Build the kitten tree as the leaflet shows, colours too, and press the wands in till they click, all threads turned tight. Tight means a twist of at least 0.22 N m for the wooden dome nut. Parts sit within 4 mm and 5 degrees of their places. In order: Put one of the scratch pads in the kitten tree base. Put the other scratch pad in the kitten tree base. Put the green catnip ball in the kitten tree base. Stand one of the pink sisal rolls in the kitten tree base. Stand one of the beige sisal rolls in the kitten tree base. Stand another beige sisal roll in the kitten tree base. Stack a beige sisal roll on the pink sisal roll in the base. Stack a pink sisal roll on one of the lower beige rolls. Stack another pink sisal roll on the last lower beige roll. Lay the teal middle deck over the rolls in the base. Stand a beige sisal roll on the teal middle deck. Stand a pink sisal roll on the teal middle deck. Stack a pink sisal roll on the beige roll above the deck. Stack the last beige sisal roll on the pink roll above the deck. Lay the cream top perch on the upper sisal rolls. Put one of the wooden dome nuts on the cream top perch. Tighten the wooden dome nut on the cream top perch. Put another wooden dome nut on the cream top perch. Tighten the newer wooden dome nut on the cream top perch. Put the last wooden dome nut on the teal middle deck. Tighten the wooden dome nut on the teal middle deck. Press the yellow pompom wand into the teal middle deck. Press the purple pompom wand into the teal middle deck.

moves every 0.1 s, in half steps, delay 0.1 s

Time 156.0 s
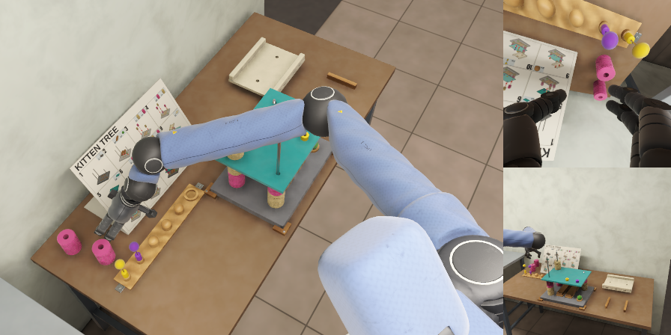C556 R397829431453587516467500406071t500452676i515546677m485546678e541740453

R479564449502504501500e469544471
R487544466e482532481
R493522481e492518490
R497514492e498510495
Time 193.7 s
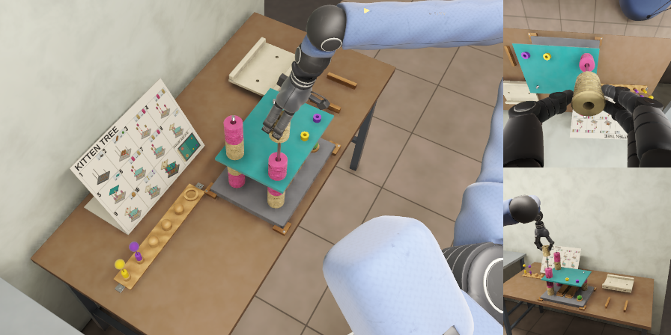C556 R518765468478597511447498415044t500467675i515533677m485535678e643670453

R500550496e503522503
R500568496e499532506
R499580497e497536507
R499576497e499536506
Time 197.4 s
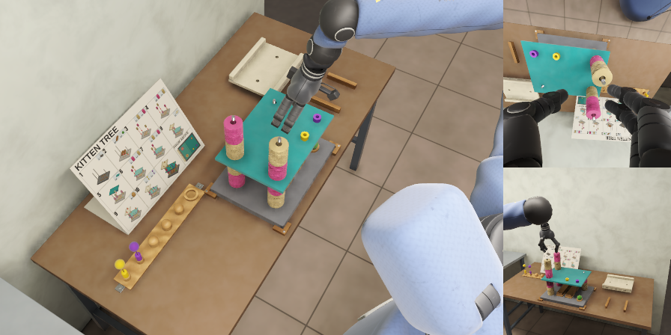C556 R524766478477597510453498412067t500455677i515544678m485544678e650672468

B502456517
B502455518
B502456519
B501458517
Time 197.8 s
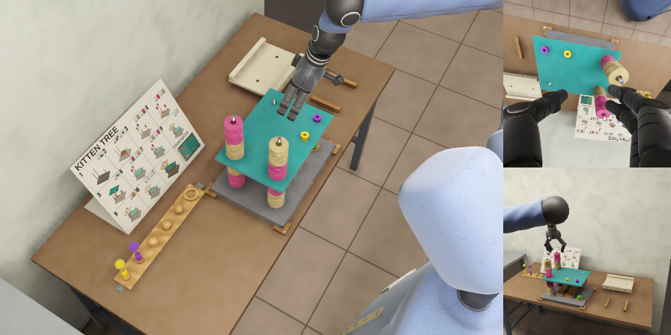C556 R527766489476597509458498409067t500455677i515544678m485544678e654672485

B501460516
B501464515
B501468513
B501473511
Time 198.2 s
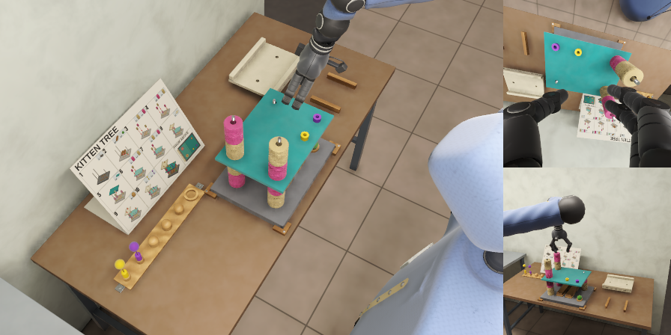C556 R530766498476597507462498407067t500455677i515544678m485544678e656671502

B501479509
B501485506
B500491504
hold
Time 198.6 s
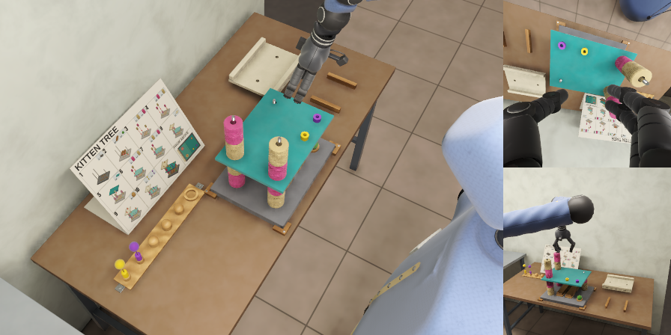C556 R531766503476597507465498407067t500455677i515544678m485544678e657671511

hold
hold
hold
hold
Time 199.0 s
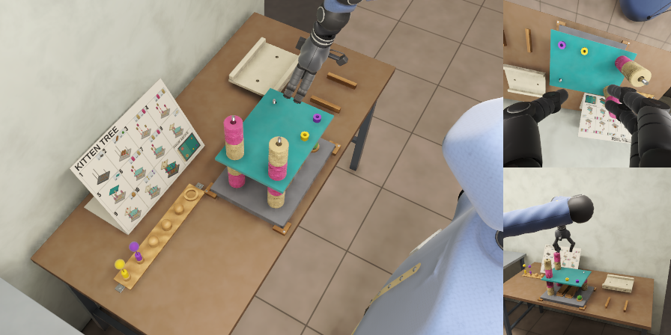C556 R531766503476597507465498406067t500455677i515544678m485544678e657671511

R503510512498504499500t500507500i500493500m500493500
R503522528498512499500t500503500i500498500m500498500
R503540552496522500500t500512498i500491499m500491499
R505554571493528501500t500505500i500494500m500495500
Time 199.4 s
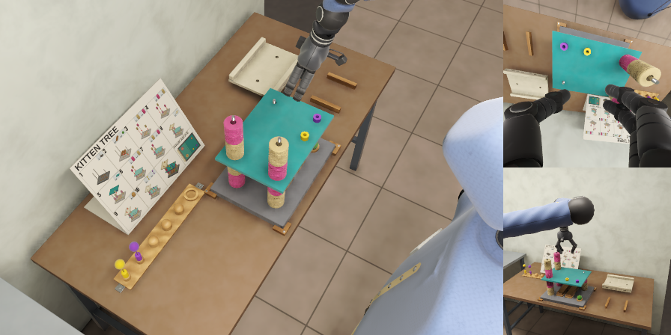C556 R531770508477597507459497409059t500459677i515541678m485540678e657673512

R510560579491534500500t500505500
R512558580491536500500t500502500i500498500e503526503
R511554577490536502500t500513497i500490498m500490498e501522503
R510550575492538503500t500500501i500498500m500498500
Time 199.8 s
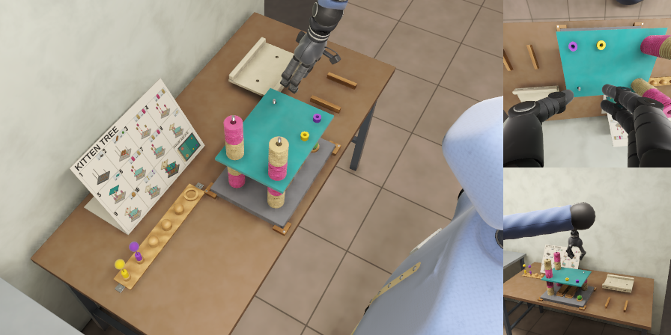C556 R533782523478598505440491420048t500465676i515535678m485536678e657679513

R511548571494538504500t500504499i500495499m500496499
R512548569494536504500t500494502i500503501m500503501
R512548569491536505500t500496501
R510546569493538506500
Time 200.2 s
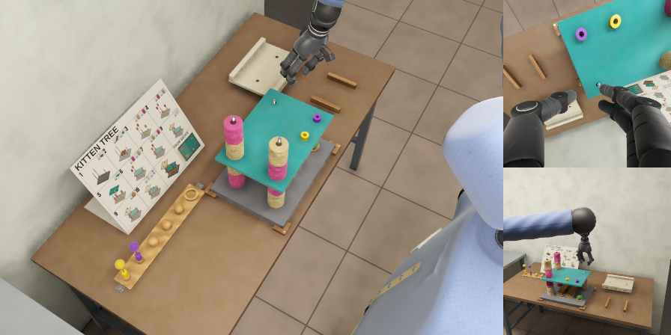C556 R535795542478597504419484444041t500468676i515531678m485532677e657684513

R510544569495538506500e492520503
R509544566495536506500
R510544564494536508500
R511544567494536508500
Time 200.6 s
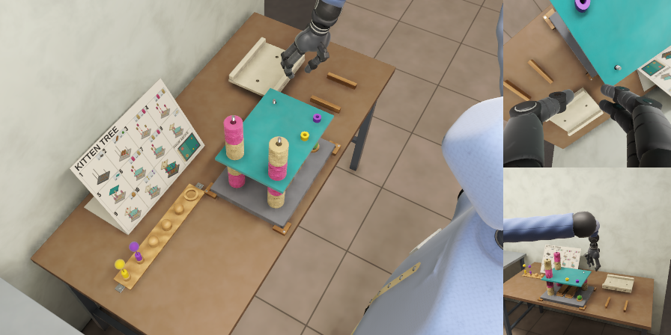C556 R537806557475597505407478470045t500465677i515533678m485533678e655689514

R513544568494536508500
R511544567496538509500
R511544567496538509500
R510546569498536510500e483530503
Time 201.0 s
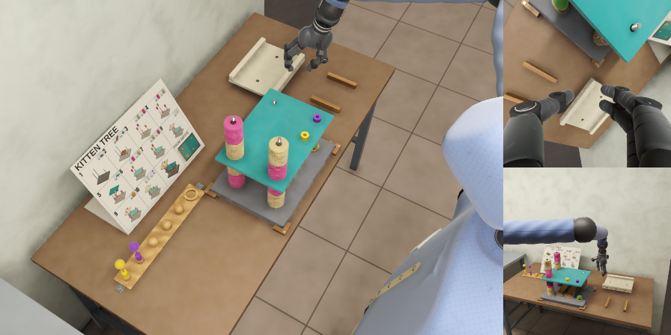C556 R540817573472596507404472498045t500465677i515533678m485533678e654695515

R510550570498536510500
R507554571498536510500
R503564570499538511500
R498570567501538512500
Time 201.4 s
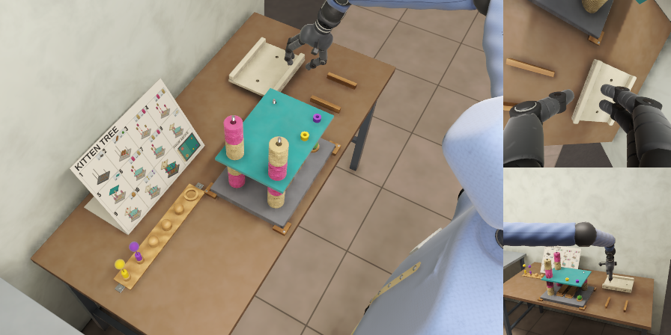C556 R541829589468594512409466525045t500465677i515533678m485533678e649702516

R491572553502532510500
R485570542501528507500e449552501
R486550522502520505500e461538500
R490528508503512503500
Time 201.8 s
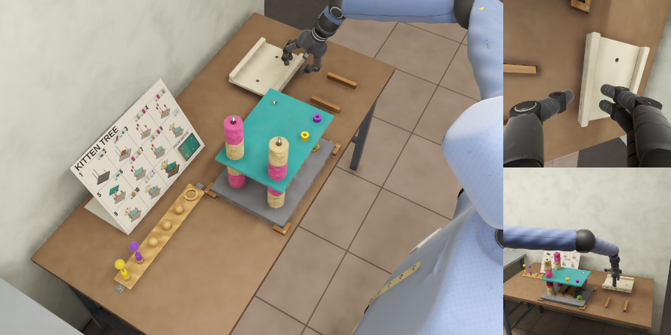C556 R540844600466592518418462543045t500465677i515533678m485533678e641713517

R496510500503506503500
R496504498
R498500499
R496500498
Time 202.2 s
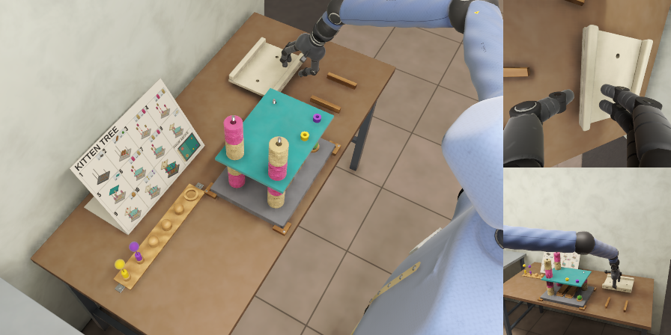C556 R538848602465591521422460547045t500465677i515533678m485533678e639716516

R499498497500502500500
hold
hold
R496512500
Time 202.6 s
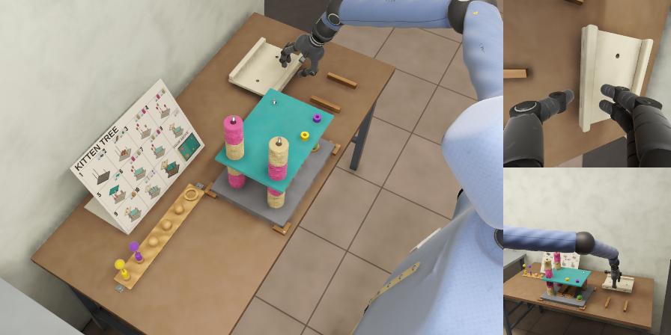C556 R538849602466592521422460548045t500465677i515533678m485533678e638716516

R488528501
R482542505
R481544509t500505500i500496500m500496500
R483540508i500495500
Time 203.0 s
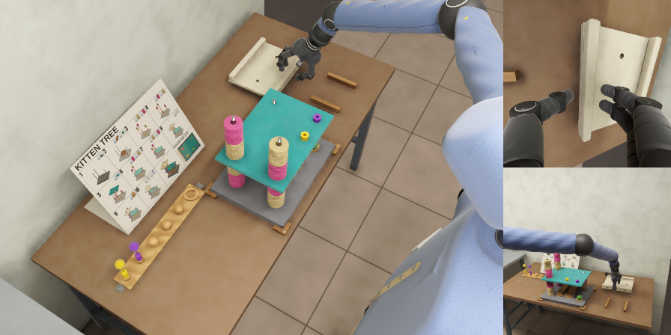C556 R535856604466592521422460548045t500465677i515533678m485533678e633721516

R487528505t500506500i500495500m500496500
R494512499t500506500i500495500m500496500
Rt500506500i500495500m500496500
R503494497t500506500i500495500m500496500
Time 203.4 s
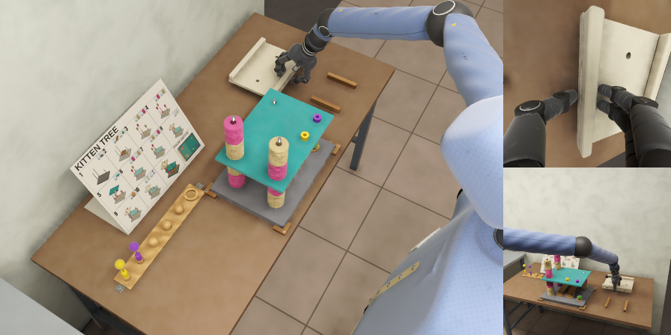C556 R533862605466592521422460548032t500473677i515527678m485528678e627726516

R502496496t500506500i500495500m500496500
Rt500506500i500495500m500496500
Rt500501500i500495500m500496500
Ri500500499m500496500
Rt500507497i500495498m500497499
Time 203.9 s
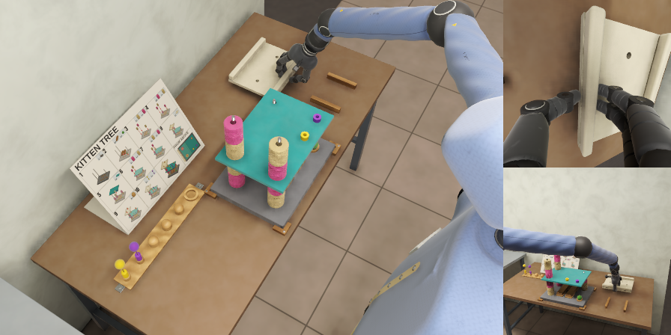C556 R533862605466591521422460548023t500477677i515522679m485523678e627726516

Rt500519493i500488496m500490497
Rt500528487i500479492m500482493
Rt500530486i500477491m500480492
Rm500479492
Rt500527487
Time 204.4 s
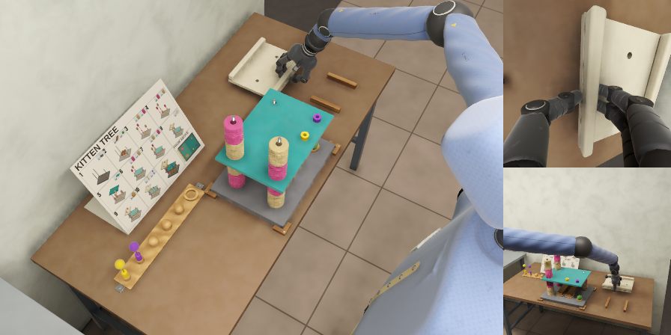C556 R533862605466592521422460548018t500481676i515522678m485522678e627726516

Ri500476491
R501494498502500501500
hold
R501492498
R502478496e498494499
R500458496503500503500e513482501
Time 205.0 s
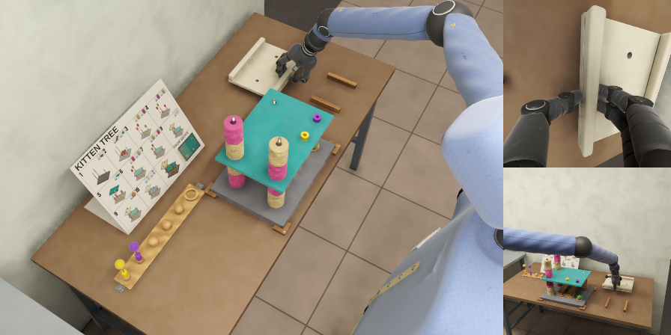C556 R533862605466592521422460548018t500481676i515522678m485522678e627726516

R500428496504494506500e526470505
R502406490504488506500e534460507
R500394480503482503500
R497394468501476503500
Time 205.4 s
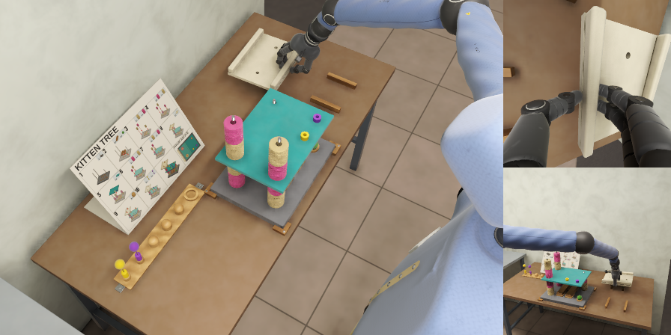C556 R533847604463591521420458543019t500481676i515522679m485523678e634717517

R495398458499470502500
R494402451499468502500
R494408442499468502500e529456498
R493410438499468502500
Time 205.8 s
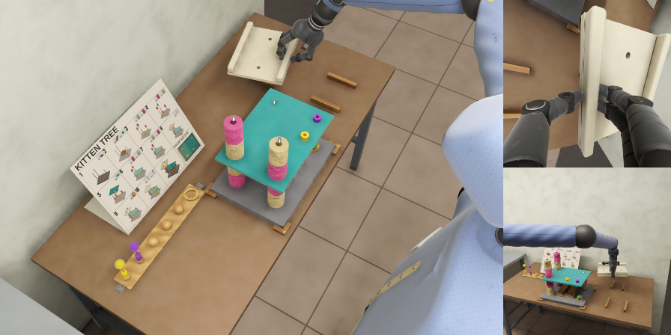C556 R532826595459591512413458525019t500481676i515522679m485523678e644706517

R491412434499466502500
R490414431499464502500i500476490m500478491
R489416429499464502500
R489416429497464501500
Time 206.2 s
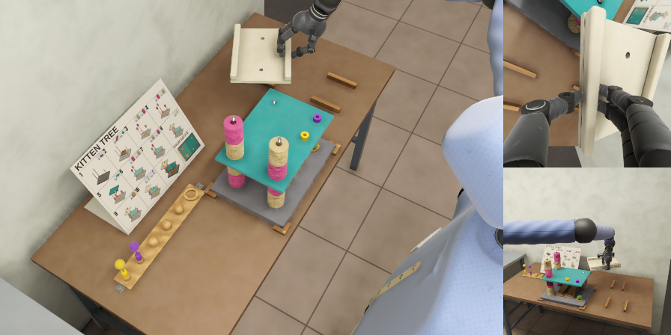C556 R530808580458591502409458502019t500481676i515522679m485523678e651697515

R487418428497462501500e496464498
R483418426497462501500e494460499
R481422425497464501500e491470500
R480424423497462503500e491472500
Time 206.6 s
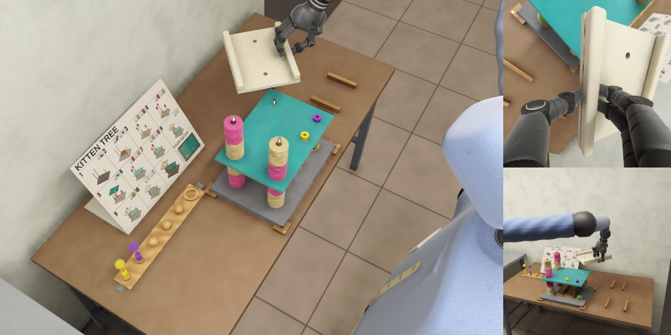C556 R528792565459591490412458478019t500481676i515522679m485522678e654689515

R480428418497462503500e485468500
R481432417497462501500
R479436411497464501500
R478442409497466501500
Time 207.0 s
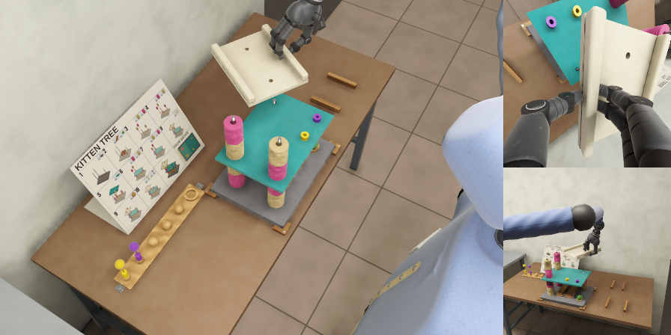C556 R524777548463591479422458455019t500481676i515522679m485523678e653681514

R479448407497466501500
R478452404497466501500t500526488i500475489m500478490e475476502
R477458401497468501500e473474501
R478462400497468501500e475482502
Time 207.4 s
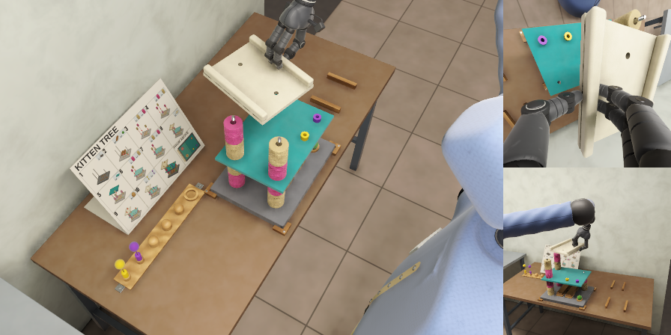C556 R519767527470591471435458437019t500481676i515522678m485522678e649676514

R479474398497470501500e472490503
R479484398496474500500e474492504
R480504409495480502500e476502504
R484520424497486503500e480512504
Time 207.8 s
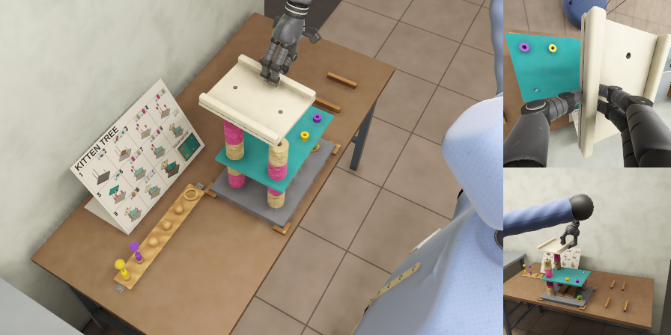C556 R515764506476591465449458425018t500481676i515522678m485522678e644672514

R492526455e489516504
R498520481
R500512496
R500506496497500501500
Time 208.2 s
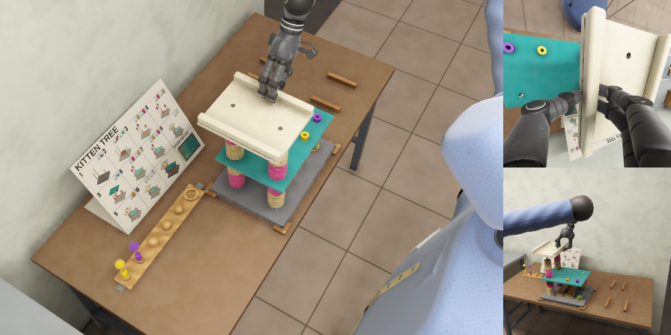C556 R514769499478591464452458423018t500481676i515522678m485522677e641673515

hold
R500496496497500503500
hold
hold
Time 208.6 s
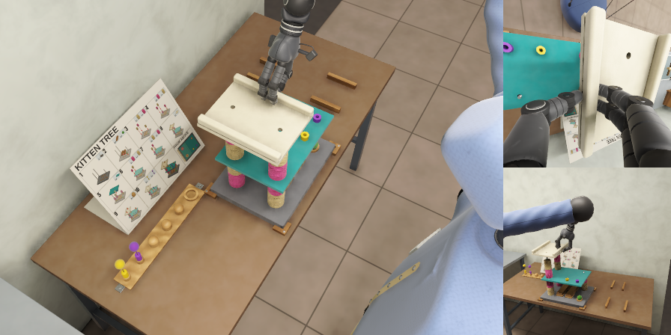C556 R513770498477590463453457423018t500481676i515522678m485522677e641674515

hold
R497504497498500499500
R497510497497500497500
R497514497
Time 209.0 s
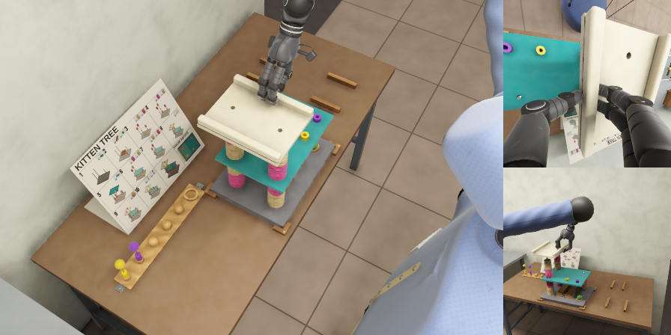C556 R513772498478590463452457423018t500481676i515522678m485522677e641674515

R497514497498500499500
R500514496
R502512496
R502512496
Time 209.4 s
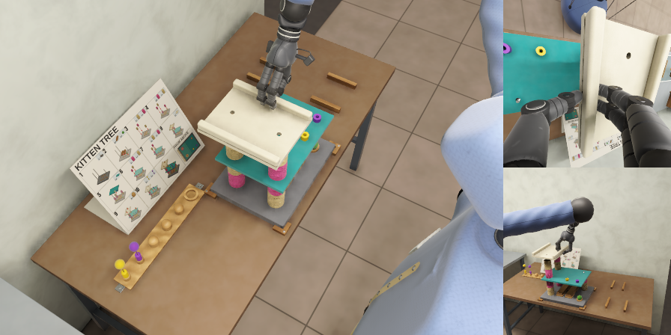C556 R513776498480590463451457424018t500481676i515522678m485522677e638676516

R499512497
R499514497
R502516496
R502516496
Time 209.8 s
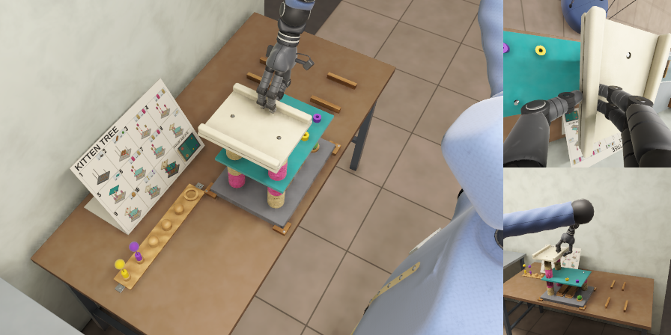C556 R513780498480590463452457424018t500481676i515522678m485522677e638678516

R502512496e494504499
R500506496e494502499
R500500496
R501498498
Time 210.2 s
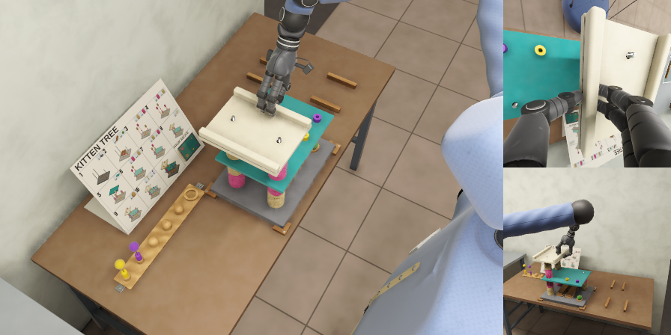C556 R513783498480590463452458424018t500481676i515521678m485522677e637678516

R501498498
Rt500525489m500478491
R500496496500500500500
hold
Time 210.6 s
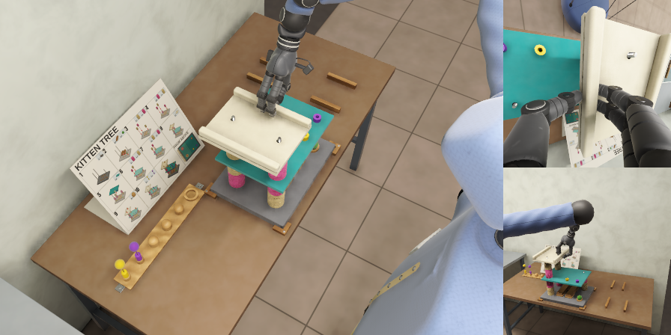C556 R513784498479590463452457424018t500481676i515521678m485522677e637679516

hold
R501498498500500500500t500520492i500482493m500484494
Rt500507498i500494498m500494498
Rt500499500i500501500m500501500
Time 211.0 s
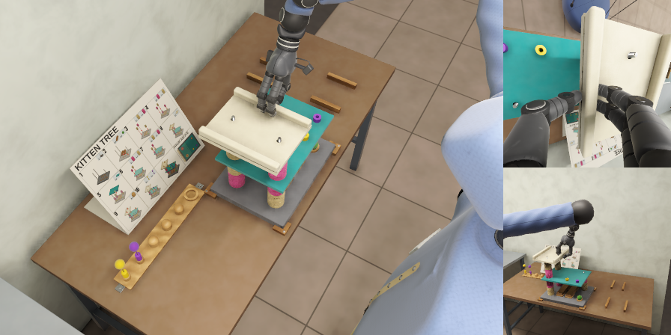C556 R513784498480591463451458423019t500480676i515521678m485522677e637678516

Rt500498500i500502500m500502500
Rt500497500i500503500m500503500
Rt500496500i500504500m500504500
R500498496t500488500i500509500m500510500
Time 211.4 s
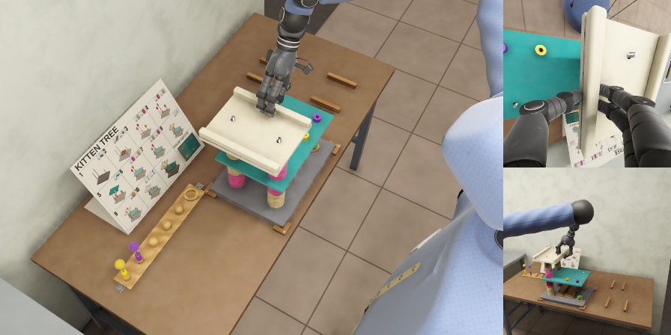C556 R513784498480591463452458423025t500477677i515525678m485525678e637678516

Rt500490499i500510499m500510500
Rt500493500i500505500m500505501
Ri500501500m500499500
R501494498m500498500
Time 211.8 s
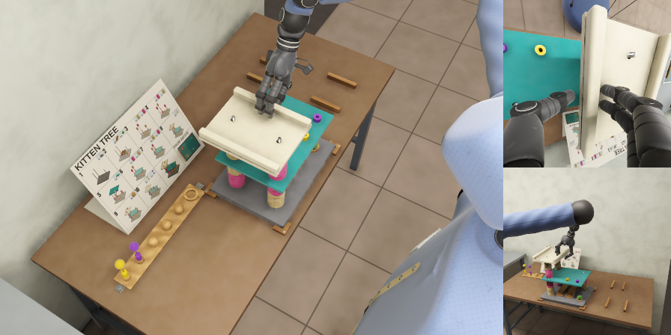C556 R513784498480591463451458423044t500467676i515533678m485534678e637679516

R505480504
R508464510t500496500i500504500m500504500
R511444518t500494500i500505500m500505500
R507428523t500495500i500505500m500505500
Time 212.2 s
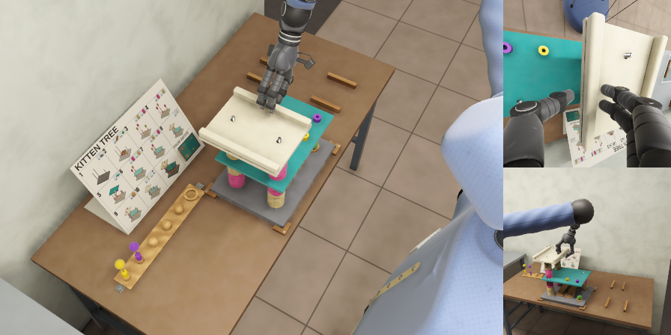C556 R514779500480591463452458423046t500465677i515534678m485534678e638677516

R479430521e473468496
R445440514e439464499
R414458505
R398476497501498498500
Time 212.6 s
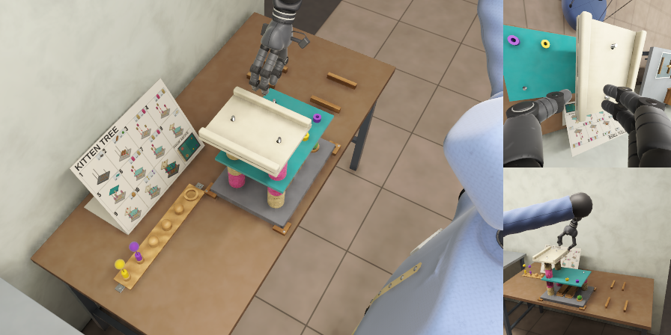C556 R507765505479590463452457424054t500461677i515537678m485537678e634671515

R392496490503490499500
R393506488505482498500
R399520485508474497500e356482478
R404530485510468498500e351486469
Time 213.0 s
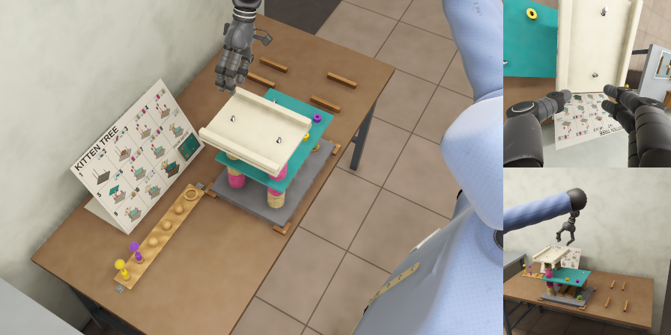C556 R483765504485591462459460418054t500461677i515538678m485538678e608667514

R413540484509466500500e360494465
R424552483511464501500
R435558483511464501500
R444562483511464501500
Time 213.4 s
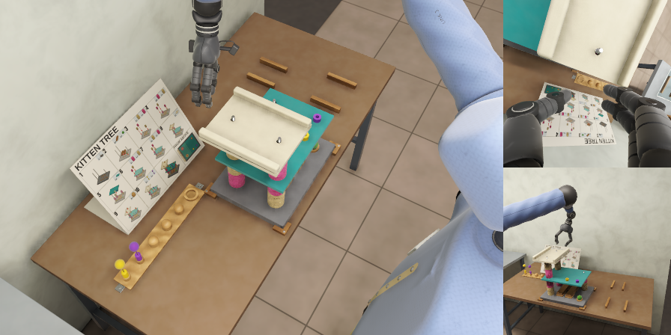C556 R465775501496594465482465408054t500461677i515538678m485538678e577664506

R453568483513464501500
R460568482513464501500
R465570480512464503500
R468570479512466503500
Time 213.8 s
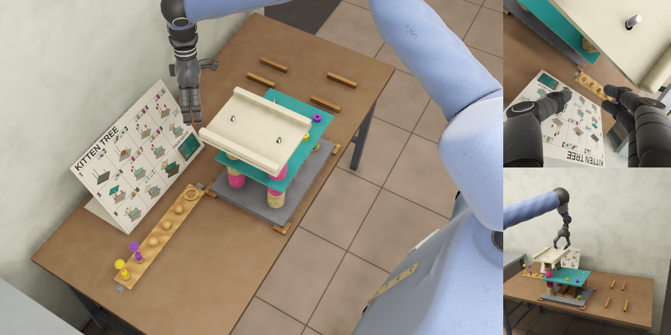C556 R455791498505596472509472404054t500461677i515538678m485538678e556668497

R473570477512466503500e440546473
R475570473509464504500e447552476
R478570472509464504500
R479568468511464505500e458544476
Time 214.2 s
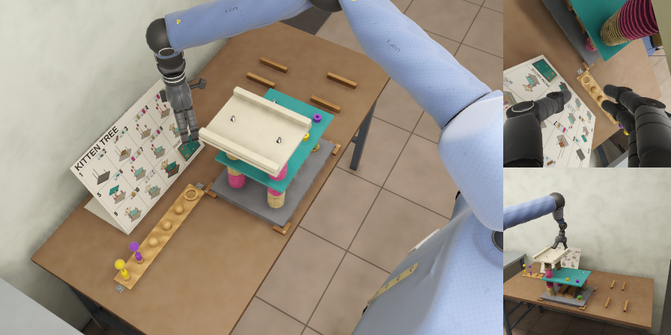C556 R449807494509598480535478409054t500461677i515538678m485538678e543676491

R478566461510464507500e468550483
R481564456510464507500e467546481
R481560450507466508500e468534479
R480558443507464508500e472530480
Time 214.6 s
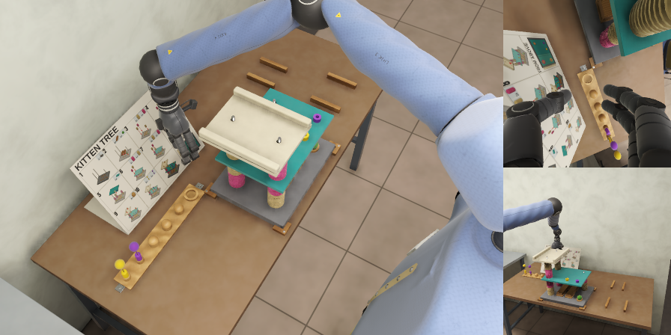C556 R444822486509599489560486421054t500461677i515538678m485538678e535684486

R481554436507464508500e476548485
R483556431507464508500e478552486
R484562433507466510500e477542483
R485568436505466509500e471538478
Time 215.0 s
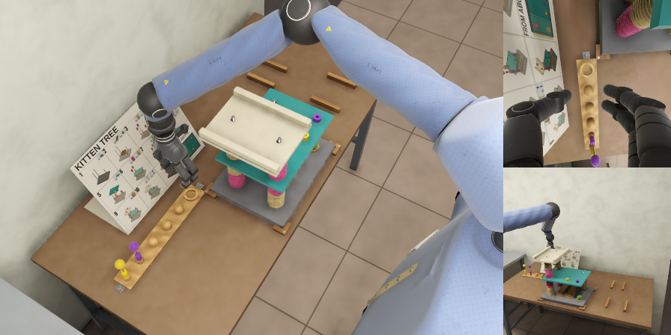C556 R440835473506600496580493440054t500461677i515538678m485538678e530692483

R490574449505468509500e481556485
R495574467503472508500e492572494
R499556484502482505500e500556496
R500530496502490505500
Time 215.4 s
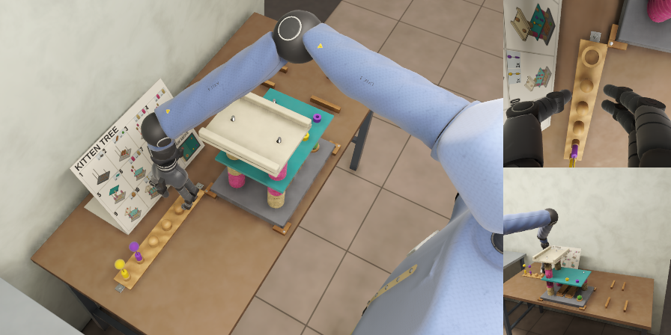C556 R438850464502600499591498458054t500461677i515538678m485538678e526703479

R501514494
R502506496
R502502496500498500500
R501500498
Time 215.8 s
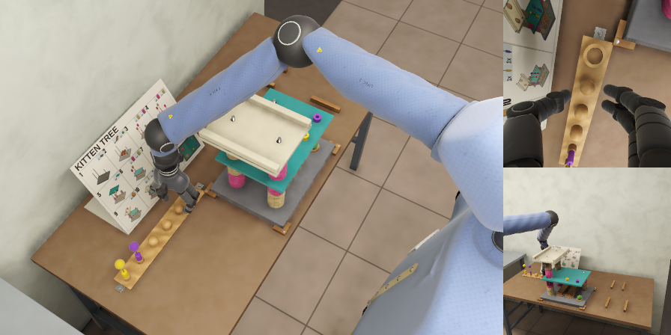C556 R438856463500600500593500463054t500461677i515538678m485538678e526706479

hold
hold
R501498498
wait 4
R501498498
hold
hold
R500508500
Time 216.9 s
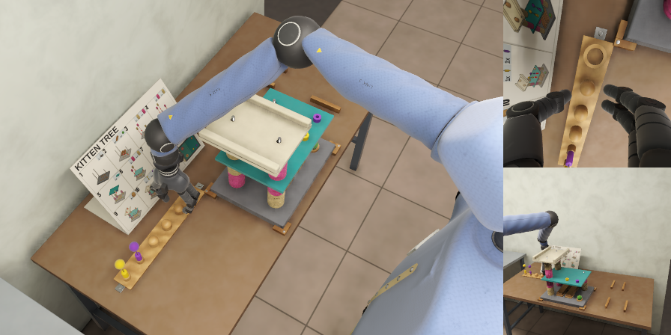C556 R438856463500600500593500463054t500461677i515538678m485538678e526707479

R501520503
R502532501
R500538500t500505500i500496500m500496500
R499534497t500512500i500488500m500488500
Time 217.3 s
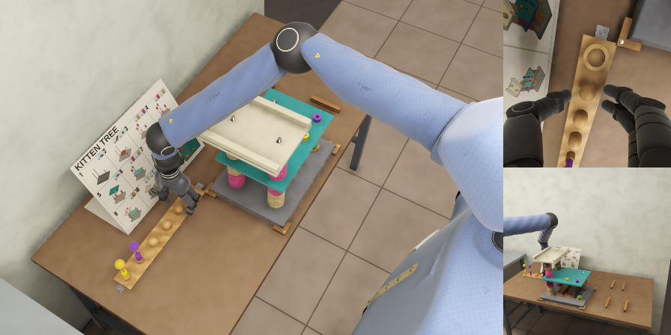C556 R438862464500600500593500463054t500461677i515538678m485538678e526710478

R501522498t500513500i500488500m500488500
R502508496t500512500i500488500m500488500
Rt500504499i500497499m500497499
Rt500515495i500489497m500489497
